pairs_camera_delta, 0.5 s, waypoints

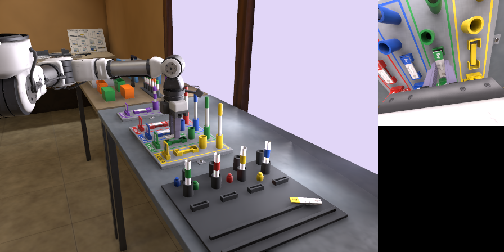R -47 24 1014, 1 93 36, 45 32 -83, 19. Base. Camera 1239, -1 -93 -36

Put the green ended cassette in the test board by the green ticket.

position x=+0 y=+11 z=+3 grip=-4 | base forward=+0 left=+0 turn_left=+0.0
